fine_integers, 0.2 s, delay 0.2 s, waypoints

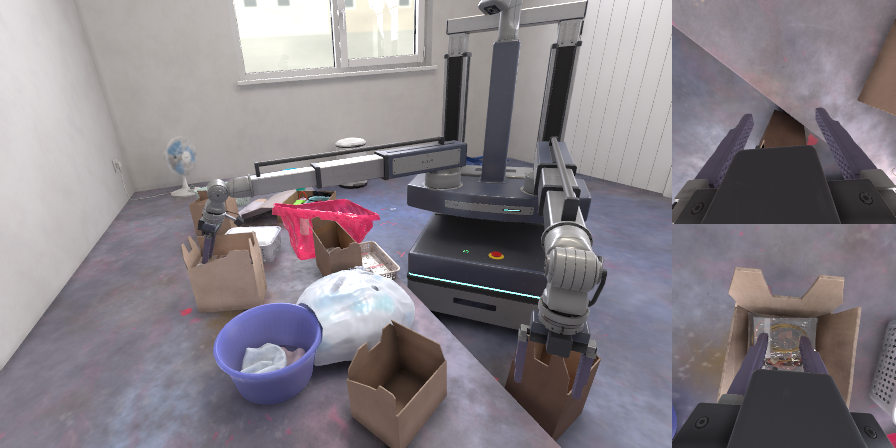R 661 -813 179, 16 -30 -94, -88 -47 0, 40. L 793 170 165, 0 0 -100, 0 -100 0, 80. Camera 1365 75 706, -81 -44 -39, -45 89 -7
66149,-81314,17908,25168,-15018,4434,3986,79293,16958,16541,-31400,-3,19,8000

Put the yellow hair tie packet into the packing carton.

66125,-81270,17501,25169,-15016,4434,3986,79273,16973,16126,-31406,0,14,8000
